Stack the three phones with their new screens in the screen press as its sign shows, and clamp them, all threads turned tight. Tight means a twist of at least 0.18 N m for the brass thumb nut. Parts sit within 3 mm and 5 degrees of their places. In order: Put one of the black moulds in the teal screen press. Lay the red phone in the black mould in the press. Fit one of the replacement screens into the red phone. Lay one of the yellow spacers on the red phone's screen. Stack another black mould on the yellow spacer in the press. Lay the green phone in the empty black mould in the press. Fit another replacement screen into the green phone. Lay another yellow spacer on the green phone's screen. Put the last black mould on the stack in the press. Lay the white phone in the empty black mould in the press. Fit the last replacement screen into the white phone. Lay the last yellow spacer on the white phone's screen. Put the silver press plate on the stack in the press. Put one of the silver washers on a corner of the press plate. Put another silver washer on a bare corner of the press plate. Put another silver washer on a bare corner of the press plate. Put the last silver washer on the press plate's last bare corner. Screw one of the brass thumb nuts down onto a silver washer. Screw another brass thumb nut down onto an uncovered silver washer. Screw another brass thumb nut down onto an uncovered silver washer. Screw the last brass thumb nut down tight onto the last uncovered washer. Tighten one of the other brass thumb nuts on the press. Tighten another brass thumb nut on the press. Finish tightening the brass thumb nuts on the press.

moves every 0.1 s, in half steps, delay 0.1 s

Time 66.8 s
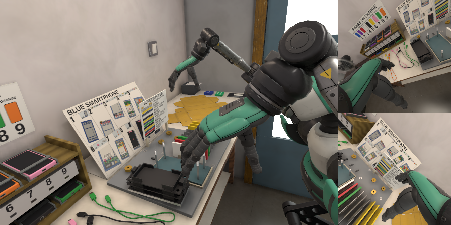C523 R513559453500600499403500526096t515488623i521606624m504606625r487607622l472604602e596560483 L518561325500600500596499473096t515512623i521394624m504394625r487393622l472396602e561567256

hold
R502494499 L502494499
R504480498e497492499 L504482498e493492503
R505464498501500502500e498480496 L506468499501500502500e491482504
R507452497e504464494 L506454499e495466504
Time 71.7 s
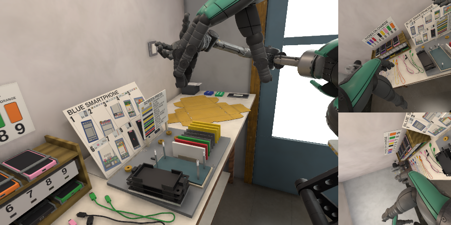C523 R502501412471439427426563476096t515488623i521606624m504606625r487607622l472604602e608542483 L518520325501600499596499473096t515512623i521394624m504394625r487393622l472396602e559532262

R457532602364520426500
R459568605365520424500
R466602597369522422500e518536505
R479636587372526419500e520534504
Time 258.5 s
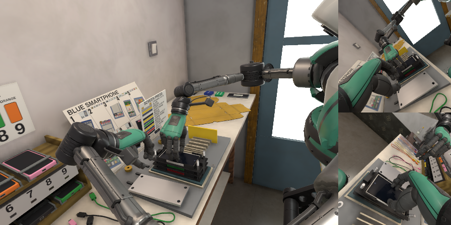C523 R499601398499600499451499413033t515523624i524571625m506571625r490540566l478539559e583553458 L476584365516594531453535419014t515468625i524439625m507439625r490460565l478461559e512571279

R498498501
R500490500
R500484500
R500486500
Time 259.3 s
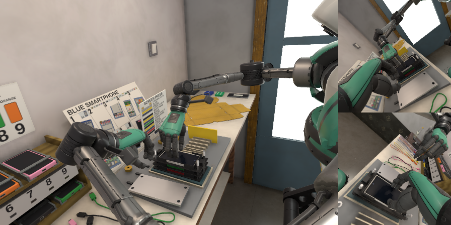C523 R499599398499600499451499413034t515523624i524571625m506572625r490540566l478539559e583552458 L476584365516594531453535419014t515468625i524439625m507439625r490460565l478461559e512571279

R508446514498500501500t500488500i500511500m500511500 L514500527499500503500t501492498i500502500m500503499l500500499
R526440543491500505500t500483501i500516500m500516500 L528502553498500504500t500498500i500501501m500502500l501500500
R545454573486500508500t500482500i500517500m500517500 L541502578497500507500t500496499i500501500m500502499
R557472597483500510500e593512553 L551504595497500507500t501489496i499505498m499505498r500499498l500499498
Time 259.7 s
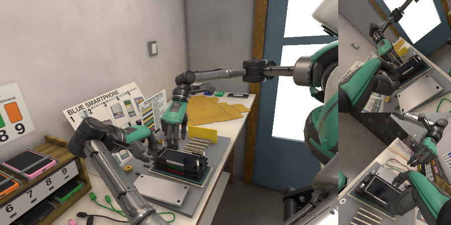C523 R502590404497600496451495413061t515509625i524585626m506585626r490540566l478539559e586550461 L480585372515594530452533419008t515464624i524440626m507441625r490460565l479461559e511572281

R561486603480500510500e598514545 L556504604496500509500t500502501i500501500m500500501r500500501l500500501
R561494603478500511500e597514537 L556506604495498508500m500499501l500500501
R560494602480500510500 L554502603498498508500
R560494602480498510500 L554504603498498508500i500499500
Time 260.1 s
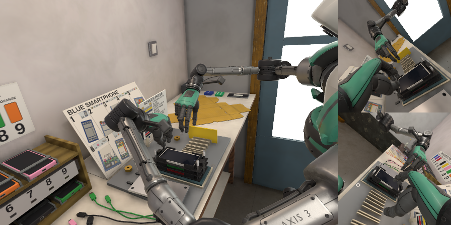C523 R514587424488598482452479415079t515500624i524593626m506594626r490540566l478539559e607552470 L491586393510596527451528417007t515464624i524441625m506442625r490460566l479461560e509574292

R558492603480498510500 L555504605498500508500t500501500e494494574
R558494603480500510500 L555506605495500508500
R560494602480500510500 L555506605495500508500
R560496602480500510500 L556506604498498508500
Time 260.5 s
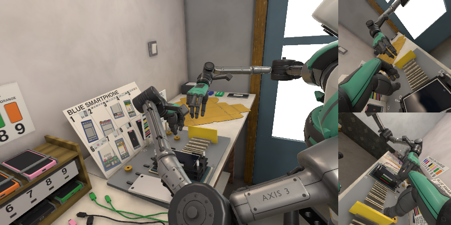C523 R525585444481593469455464418079t515500624i524594626m506594626r490540566l478539559e623555473 L501587415505597524449523417010t515465625i524441625m506441625r490460566l479461560e508573307

R559494600480500510500 L555504605498498508500
R559494600480500510500e526496500 L555506605498498508500
R557494597482500509500 L554510603498500508500
R545494581486500508500 L551526598498500508500
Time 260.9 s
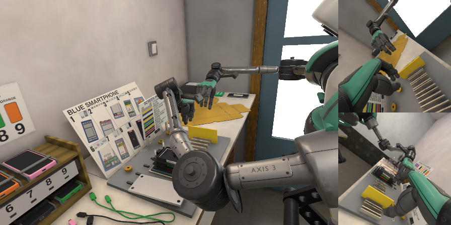C523 R537583465473586456459449425079t515500624i524594626m506594626r490540566l478539559e632555473 L513588436499598522449518416010t515466625i524441625m506441625r490460566l479461560e510570326

R532498556489498505500 L544542588497498507500
R518498533492498502500 L530556557499498505500
R511500519 L511556526
L501538506
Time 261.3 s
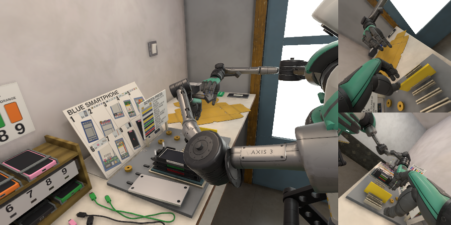C523 R544582476470581450461442429079t515500624i524594626m506594626r490540566l478539559e632556473 L521597451495598520448514416010t515465625i524441625m506441625r490460566l479461560e517569341

R500498500500500500500 L499516498500500500500
hold
hold
L500510500
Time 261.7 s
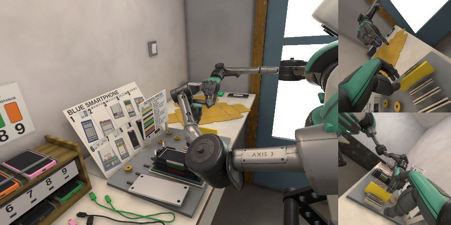C523 R544582476470581450461441429079t515500624i524594626m506594626r490540566l478539559e632556473 L521601451495598520448514416010t515466625i524441625m506441625r490460566l479461560e518571342

R502500499 L500518500e498502497
L499520498
L499516498
L500514500
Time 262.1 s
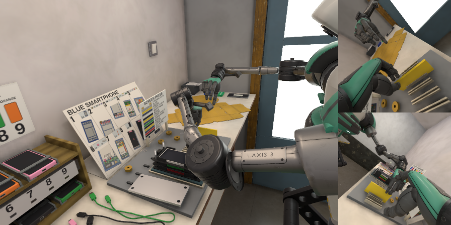C523 R544582476470581450461442429079t515500624i524594626m506594626r490540566l478539559e632556473 L520604451495598520448514416010t515466625i524441625m506441625r490460566l479461560e518571341

L500514500
hold
hold
hold
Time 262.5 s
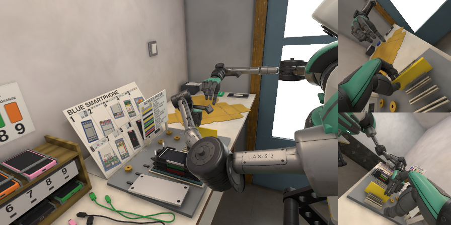C523 R544582476470581450461442429079t515500624i524594626m506594626r490540566l478539559e632556473 L521606451495598520448514416010t515466625i524441625m506441625r490460566l479461560e518572341

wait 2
Lt500494500i500504500m500505500
hold
Lt500494500i500505500m500505500
Lt500499499i500505500m500500499
Lt501493497i500502499m500503498r500500499l500500499
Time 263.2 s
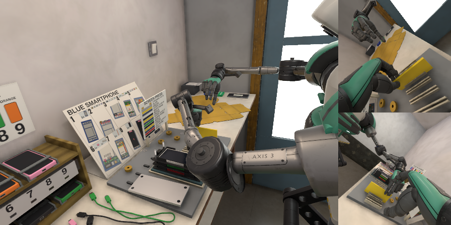C523 R544582476470581450461442429079t515500624i524594626m506594626r490540566l478539559e632556473 L520606451495598520448514416003t515462625i524444626m506444626r490460566l479461560e518572341

Lt501485495i499505498m499506497r500500497l500500498
Lt502477491i498507496m499509496l501500497
Li498509496m499509496r500500497
L502486499m499510495r500500497l501499497
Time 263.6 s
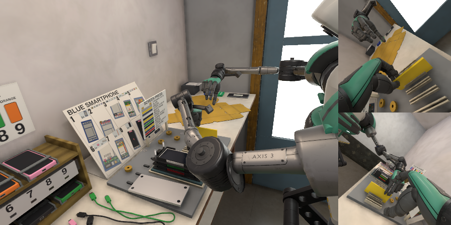C523 R544582476470581450461442429079t515500624i524594626m506594626r490540566l478539559e632556473 L520606451495598520448514415001t515460624i524444625m506444625r490460564l479461558e518572341

L502464499r500500497
L500434500r500500497l500500498
L500408500r500500497l500500498
L494406487505500497500
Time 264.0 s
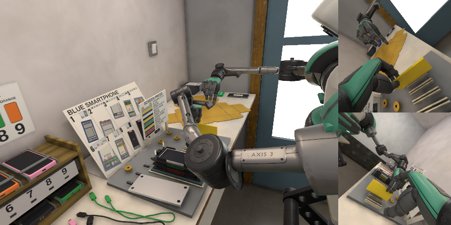C523 R544582476470581450461442429079t515500624i524594626m506594626r490540566l478539559e632556473 L520600451495598520449514415001t515460624i524444625m505445625r491460561l479460555e517570342

L482426462515500491500r500499497l500499498
R496500493 L465458439526500484500
R487498480498500501500 L457482426531500481500
R478496460497500502500 L455496422532500480500i497510496r499499499l500499498e491560400
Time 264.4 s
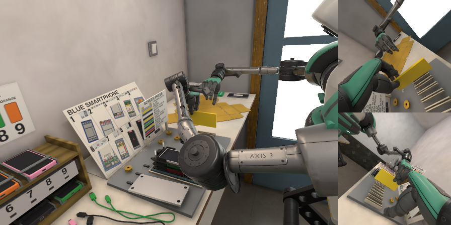C523 R544582476470581450461441429079t515500624i524594626m506594626r490540566l478539559e632556473 L517584446500596529450525417001t515460624i524444625m505445625r491460558l479459553e513569334

R468496435495500503500 L456502424535500481500e502560403
R459496417493500504500 L459502425535500481500
R454496406493500504500 L458504423534500479500t503480492r500498499
R449494402491500505500 L456502424532500480500
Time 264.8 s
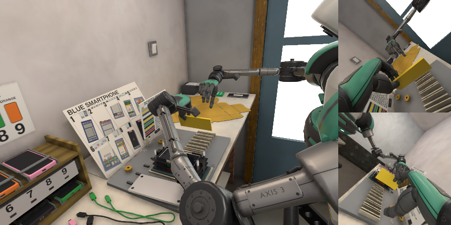C523 R538582464469579447462439431079t515500624i524594626m506594626r490540566l478539559e633557473 L509583431512585552455551427001t514460624i523444625m505445625r490459557l478459551e513582315

R448496400491500505500e481534493 L457504426532500480500
R448496400491500505500e477546489 L460504431531502481500
R449496402491502505500 L465504439527502483500
R449494402491502505500 L475502455520500487500
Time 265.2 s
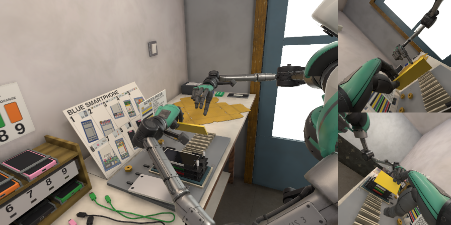C523 R527581444467575443464434434079t515500624i524594626m506594626r490540566l478539559e629563471 L500583416522569570463572441001t515460624i523444625m505445625r490457556l478459551e519592302

R449494402491500505500 L486502473514500492500
R455496411491500505500 L493502488
R462498427493500504500
R473498448495500503500e474510492
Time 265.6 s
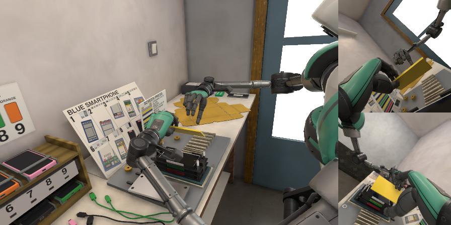C523 R517580424465570439466429438079t515500624i524594626m506594626r490540566l478539559e621570469 L497583409526559577468580449001t514460624i523444625m505445625r490457556l478459551e523595299

R485498467
R492498484
hold
L502498499502500499500
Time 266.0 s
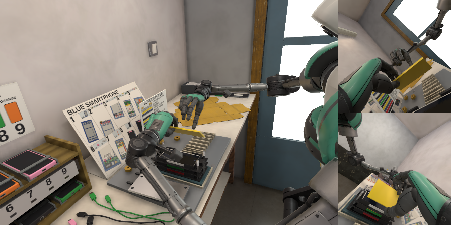C523 R513580416464569437467427440079t515500624i524594626m506594626r490540566l478539559e617571468 L496583410526559576468580449001t514460624i523444625m505445625r490457556l478459551e523595300

hold
hold
R495508491502500499500
R490518483504500500500 L500500500t502480492
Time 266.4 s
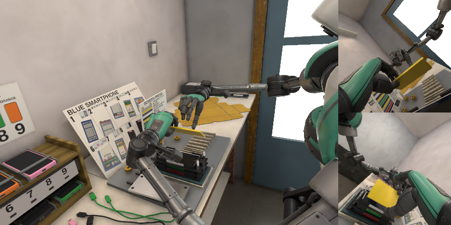C523 R512580416464569437467427440079t515500624i524594626m506594626r490540566l478539559e617571468 L497583409526559577468580449001t514460624i523444625m505445625r490457556l478459551e523595300

R486522478
R489518481502498499500
R492516484
R494514487
